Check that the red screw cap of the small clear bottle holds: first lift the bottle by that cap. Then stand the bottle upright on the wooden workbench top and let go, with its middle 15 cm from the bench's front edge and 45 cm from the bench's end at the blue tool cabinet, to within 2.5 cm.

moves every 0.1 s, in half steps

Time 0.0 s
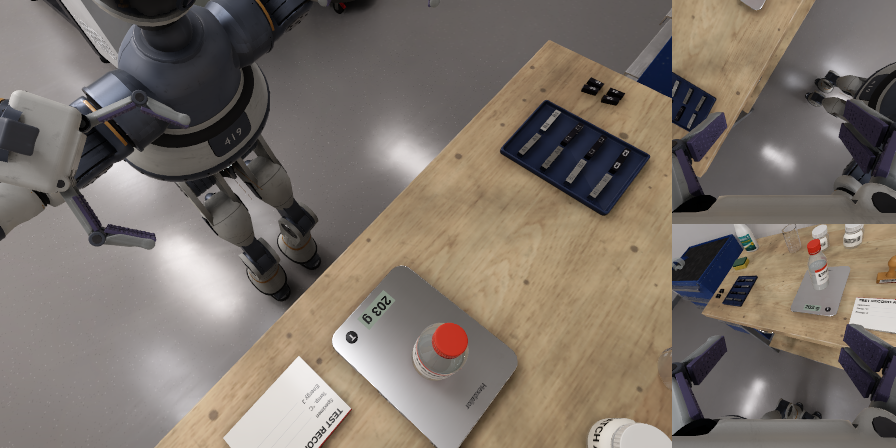C564 R451591310582557496470538413120e358599283 L509587370495597476402500518120e523575434

R500500500500500500464
R515500493499500503500
R536502482497502507500
R564506467493504511500
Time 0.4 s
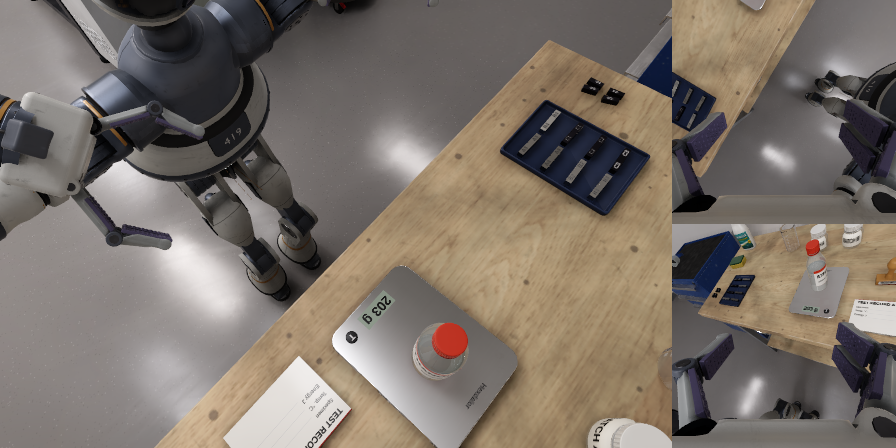C564 R454591308581559496469537413109e361597283 L509587370496597476402500518120e523575434

R583508456491506515500
R594508451489506516500
R598510449489506516500
R598512449489506516500e594466496
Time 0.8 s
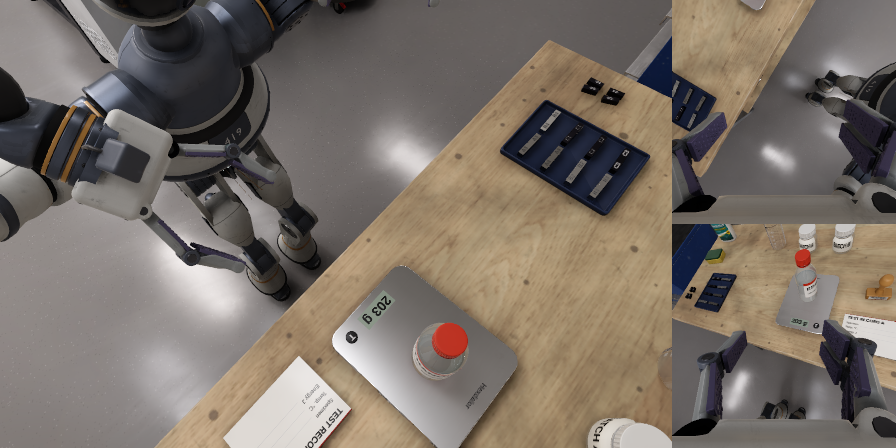C564 R474593298572568489461526412084e377589281 L509587370496597476402500518120e523575434

R598512449489506516500e599472500
R598514449490506518500
R598516449489506516500
R597518447489504516500
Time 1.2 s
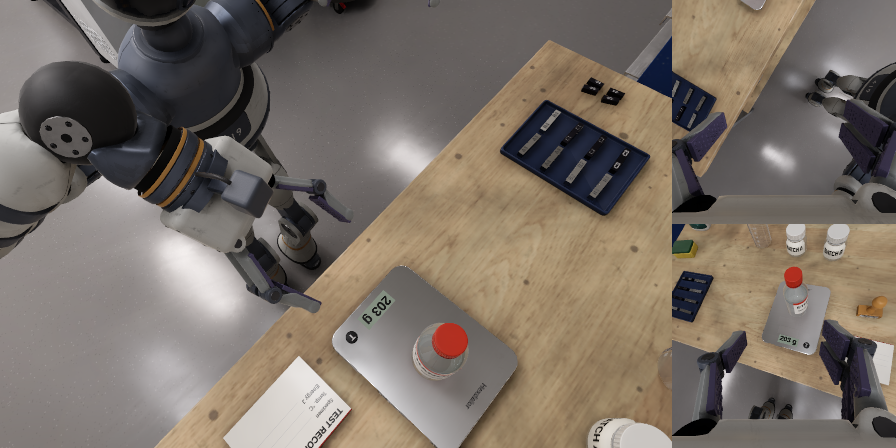C564 R493596289562577483456515411084e397583282 L509587370496597476402500518120e523575434

R595522448487504517500
R592526450489506516500e602498529
R586532456491506515500
R570532461491504512500
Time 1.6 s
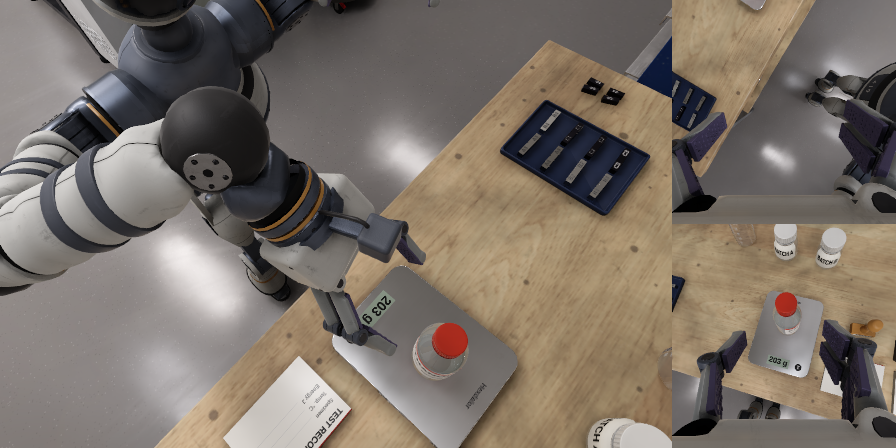C564 R510602279551583477453505412084e417582288 L509587370496597476402500518120e523575434

R550532471492502510500
R529524482493502504500
hold
R503502498
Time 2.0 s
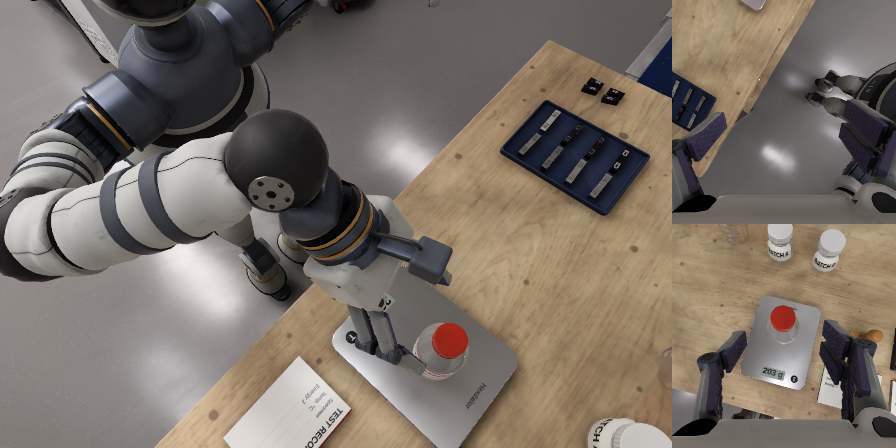C564 R515606276548584474452500412084e425583292 L509587370496597476402500518120e523575434

hold
hold
R510510496
R516520492
R524532490
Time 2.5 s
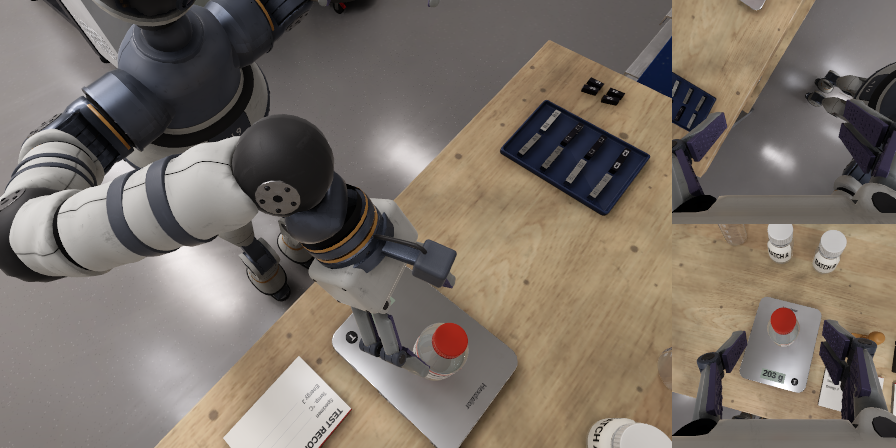C564 R517607276548583474452500412084e426584292 L509587370495597476402500518120e523575434

R527536486498500501486
R525536487
R520530490500500500474
R514522492
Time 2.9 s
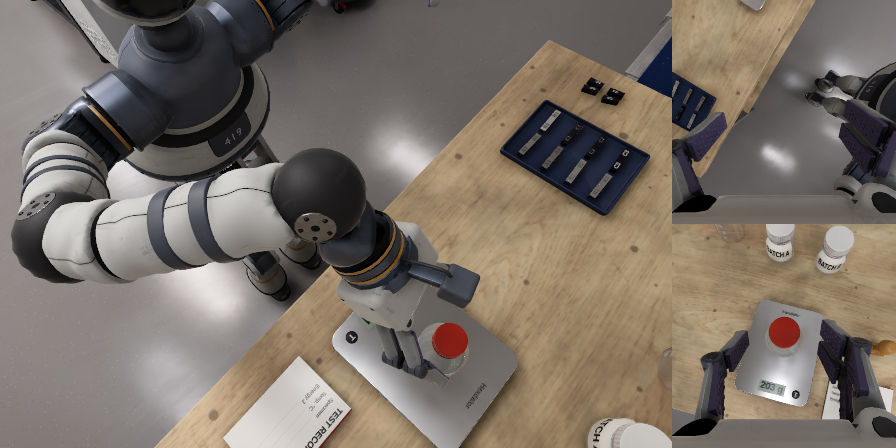C564 R522614274548584473452499412071e430587292 L509587370495597476402500518120e523575434

R509514495
R505508497
hold
hold
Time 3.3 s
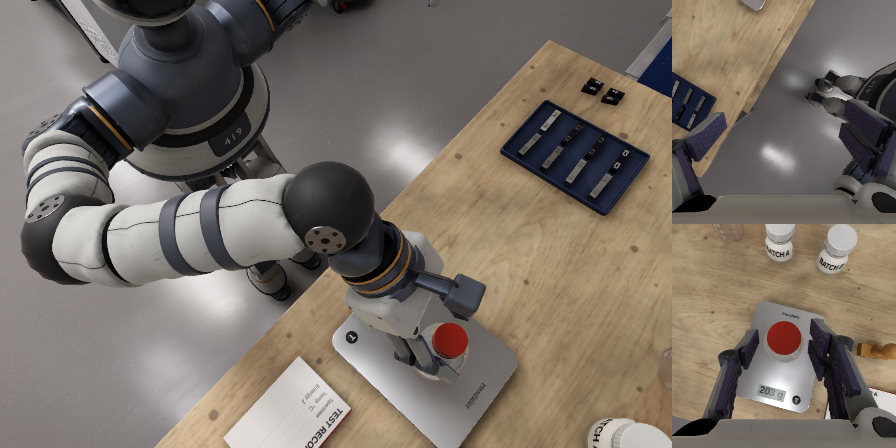C564 R523616273548584474452500412058e431588292 L509587370495597476402500518120e523575434

R498500501499500498460
R500500500500500500460
R500500500500500500460
hold
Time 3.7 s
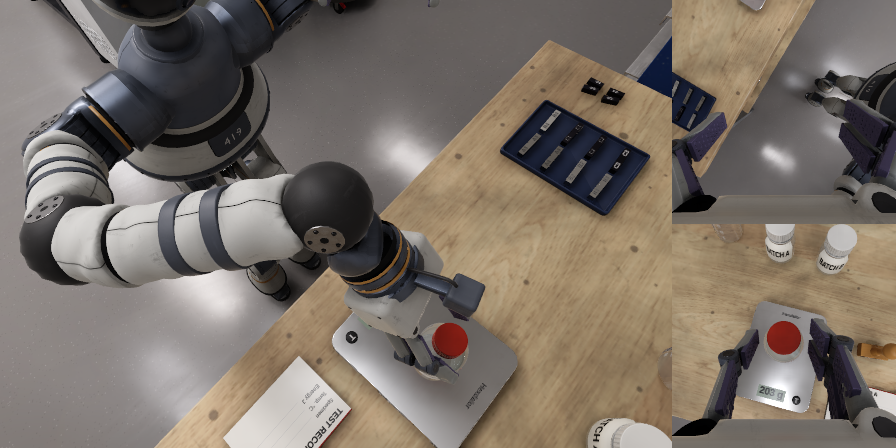C564 R523616273548584474452500412058e431588292 L509587370495597476402500518120e523575434

hold
R500500500500500500460
R500500500500500500466
hold
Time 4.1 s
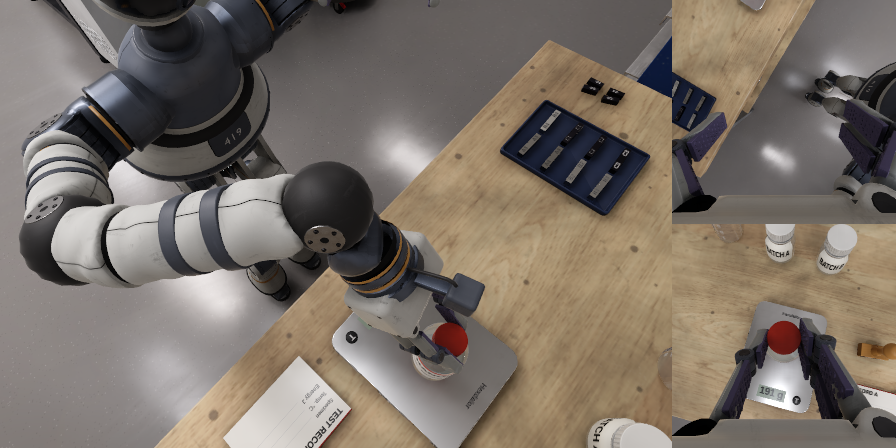C564 R523616273548583473452500412034e431588292 L509587370495597476402500518120e523575434

R500498500
R500488500
R501476502
R503458508
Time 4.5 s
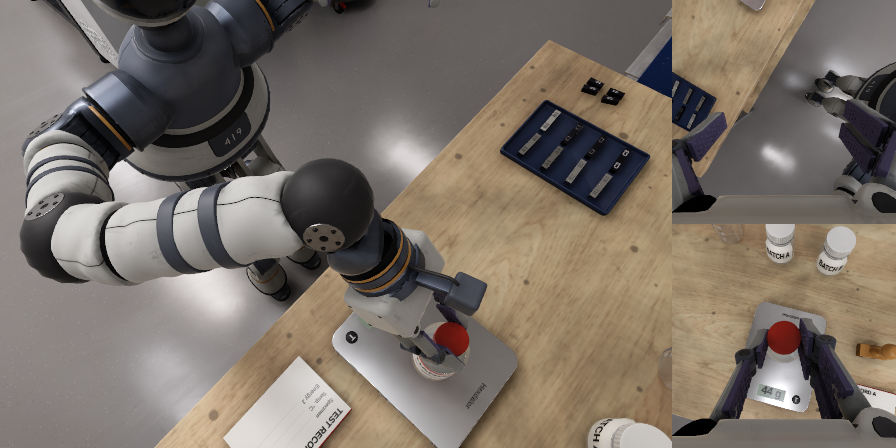C564 R523614273548584474452500412034e431587293 L509587370495597476402500518120e523575434

R503446512e519484526
R506436517
R508436521
R508446521
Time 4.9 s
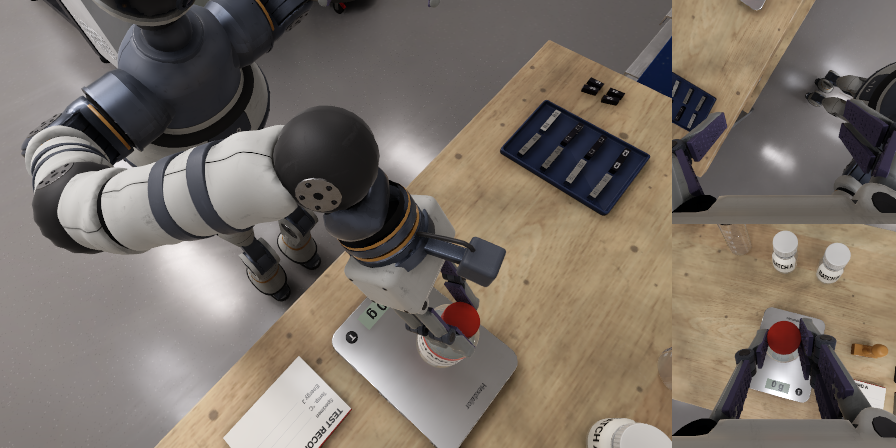C564 R524603276548584474452500412034e436583300 L509587370495597476402500518120e523575434

R507460519
R504476510
hold
R500498500
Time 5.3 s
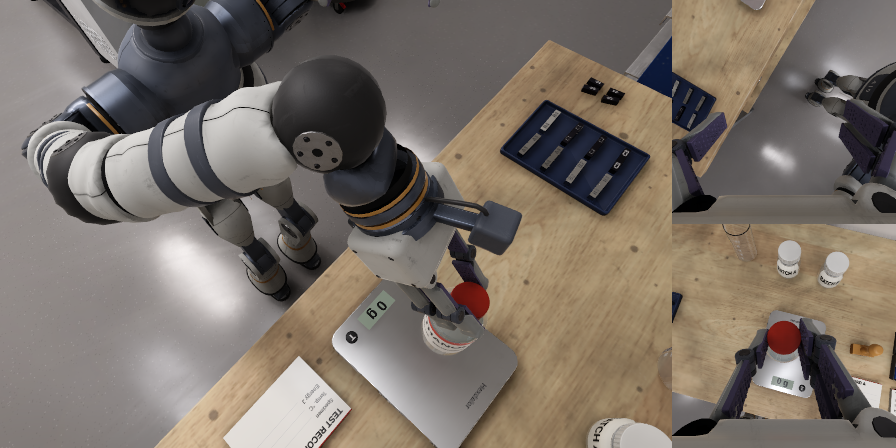C564 R525597278548584473452500412034e439581305 L509587370495597476402500518120e523575434

hold
hold
hold
R506498522500496500500
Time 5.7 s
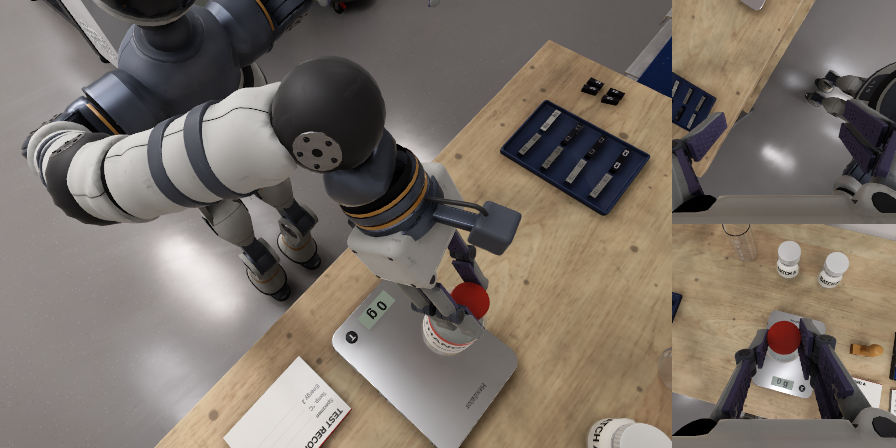C564 R525597278548583473452500412034e439581305 L509587370495597476402500518120e523575434

R515500547500490500500
R525500574500484500500
R531500589501480502500
R537502602501478502500
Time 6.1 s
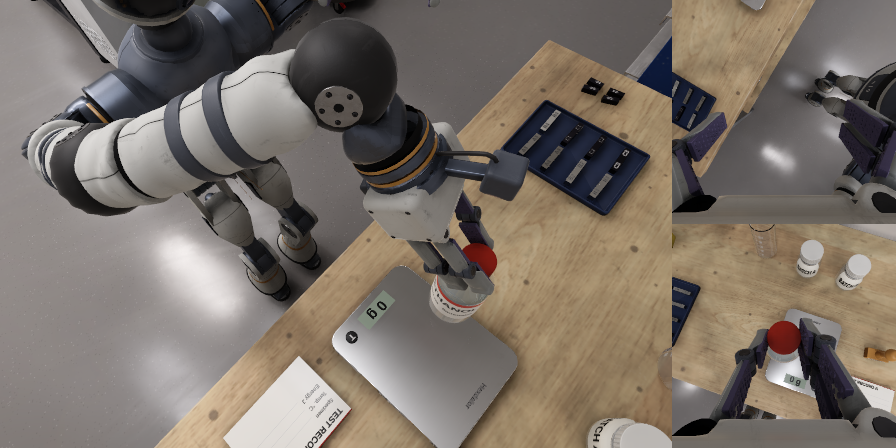C564 R529598291550584478460499408034e440580308 L509587370495597476402500518120e523575434

R541506609500476500500e529506536
R545514611499474498500
R549526606502474499500
R556544590502476499500
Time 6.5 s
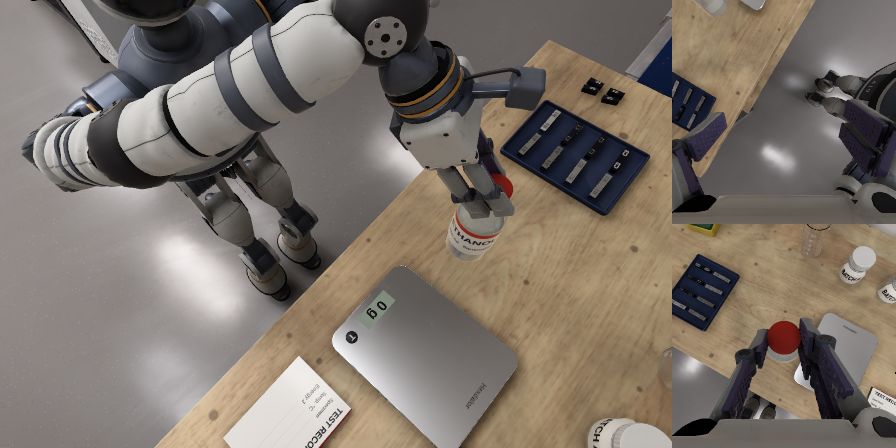C564 R538600312553584487476499403034e447582316 L509587370495597476402500518120e523575434

R559560572501478497500
R551568544
R540568520
R525554503
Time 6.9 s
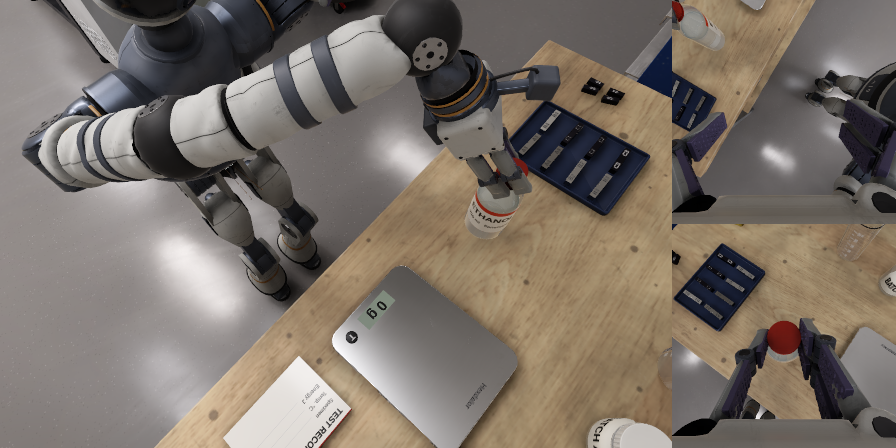C564 R548613323555583492486500401034e453588322 L509587370495597476402500518120e523575434

R516540499
R507528496500500500500
R501520497
R499514498
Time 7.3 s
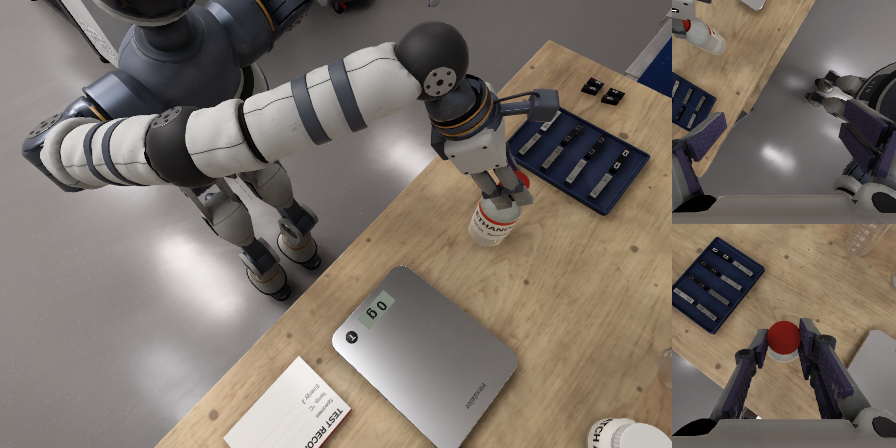C564 R550620322555583492486500401034e454591320 L509587370495597476402500518120e523575434

R499508498
R500504500
hold
hold
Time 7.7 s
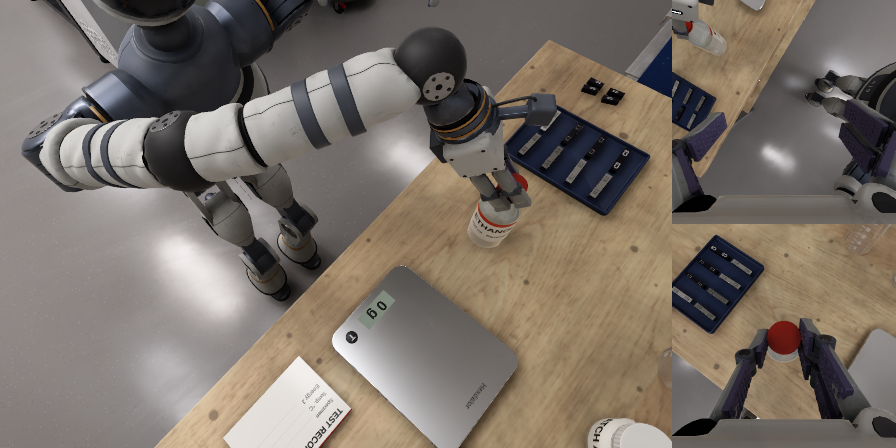C564 R550621322555583492486500401034e454591319 L509587370495597476402500518120e523575434

R500502500500500500526
hold
hold
hold
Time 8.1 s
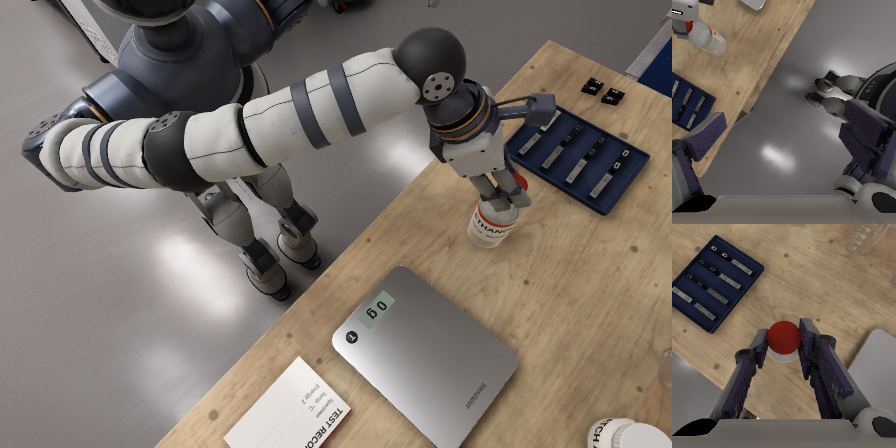C564 R550621322555583492486500401034e454591319 L509587370495597476402500518120e523575434

hold
hold
hold
hold
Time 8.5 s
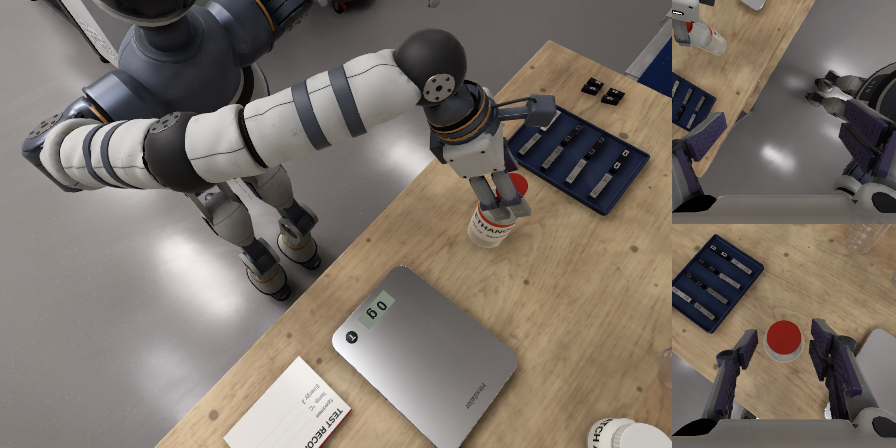C564 R550621322555583492486500401060e454591319 L509587370495597476402500518120e523575434

R496492500500500500530e497502495
R487478501
R473460502500500500540
R461442505500500500529
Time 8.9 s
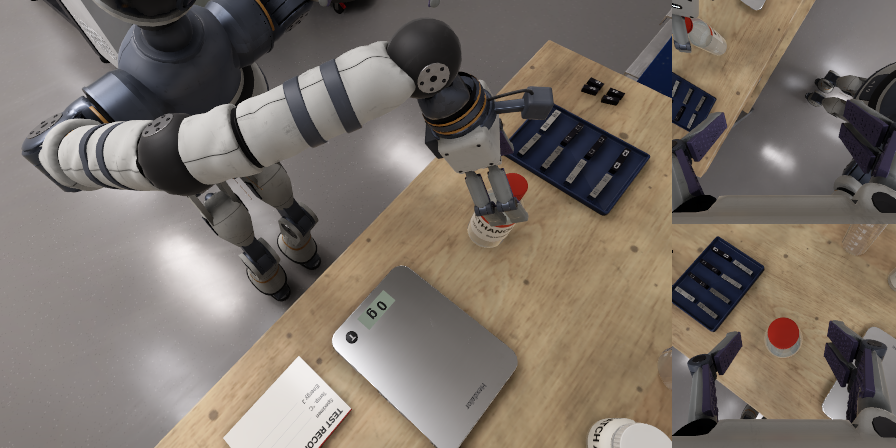C564 R547617323555583492486500401101e452589317 L509587370495597476402500518120e523575434

R452428506
R447420509
R450426510
R458438507e480472498
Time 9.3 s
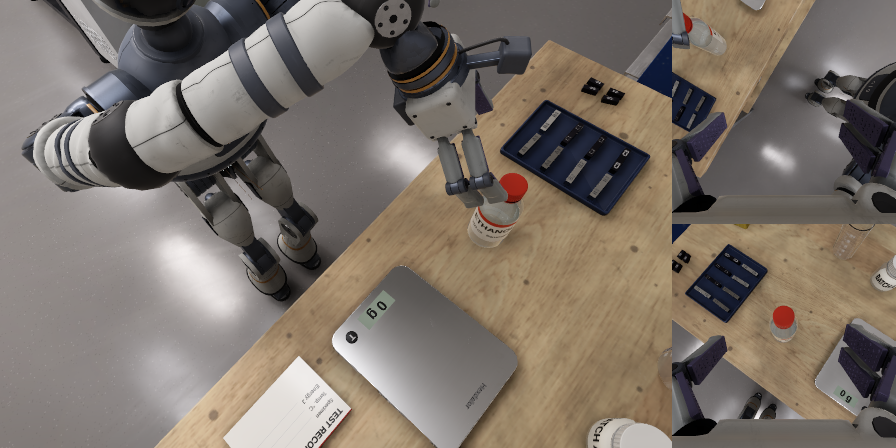C564 R538602324555583492486500401120e445580315 L509587370495597476402500518120e523575434

R472458503
hold
hold
hold
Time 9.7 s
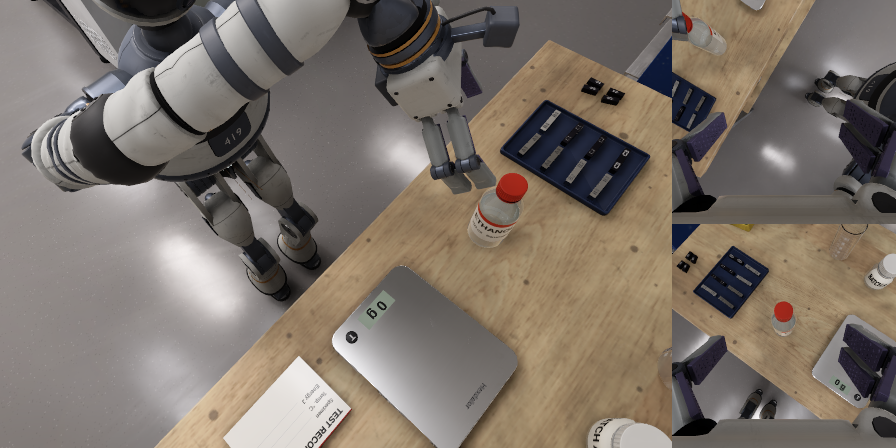C564 R534597325555583492486500401120e443579315 L509587370495597476402500518120e523575434

R500500500
hold
hold
hold
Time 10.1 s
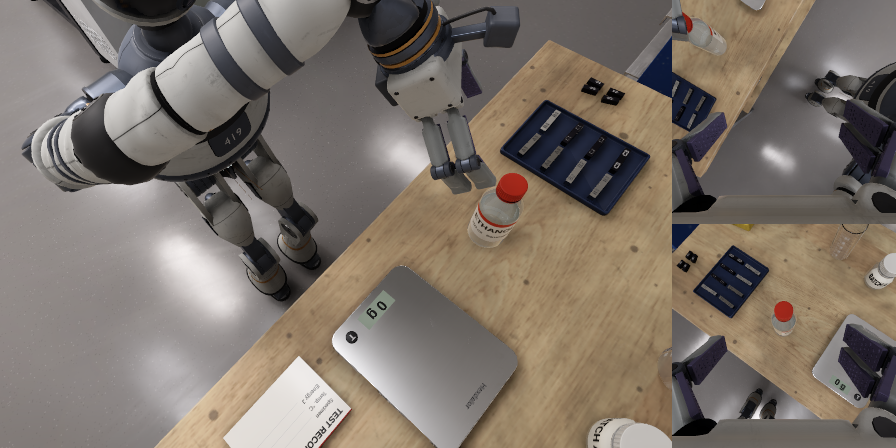C564 R534597325555583492486500401120e443579315 L509587370495597476402500518120e523575434

hold
hold
hold
hold
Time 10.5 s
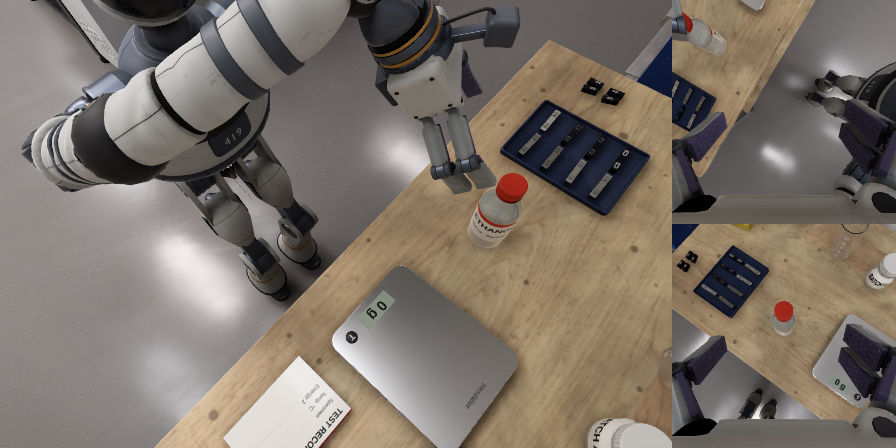C564 R534597325555583492486500401120e444579315 L509587370495597476402500518120e523575434

done
